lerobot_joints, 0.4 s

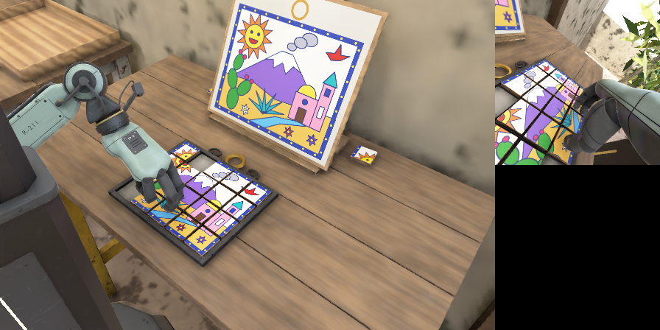R joints 94 -13 128 -37 -101 64, -55 -313 58, 0 0 -100, -98 -19 0, 61, tips 19 16 149, 31 96 150, 8 96 150, -14 49 80. Torso joints 708. Base. Camera -623 -89 674, 57 -47 -68, -64 -77 0
{"j1.pos": 93.5, "j2.pos": -13.1, "j3.pos": 128.1, "j4.pos": -36.7, "j5.pos": -101.3, "j6.pos": 63.7, "grip.pos": 53, "thumb_x.pos": 19.3, "thumb_y.pos": 16.1, "thumb_z.pos": 148.9, "index_x.pos": 30.9, "index_y.pos": 95.9, "index_z.pos": 150.0, "middle_x.pos": 8.3, "middle_y.pos": 95.7, "middle_z.pos": 150.4, "ring_x.pos": -13.5, "ring_y.pos": 48.6, "ring_z.pos": 79.5, "t1.pos": 708.1, "forward.pos": 0.0, "left.pos": 0.0, "turn_left.pos": 0.0}

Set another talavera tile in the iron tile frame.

{"j1.pos": 77.5, "j2.pos": -10.4, "j3.pos": 126.3, "j4.pos": -39.3, "j5.pos": -108.0, "j6.pos": 70.7, "grip.pos": 53, "thumb_x.pos": 19.2, "thumb_y.pos": 16.4, "thumb_z.pos": 148.9, "index_x.pos": 30.8, "index_y.pos": 96.4, "index_z.pos": 150.0, "middle_x.pos": 8.3, "middle_y.pos": 95.5, "middle_z.pos": 150.4, "ring_x.pos": -13.3, "ring_y.pos": 48.3, "ring_z.pos": 79.3, "t1.pos": 708.0, "forward.pos": 0.1, "left.pos": 0.0, "turn_left.pos": 0.0}
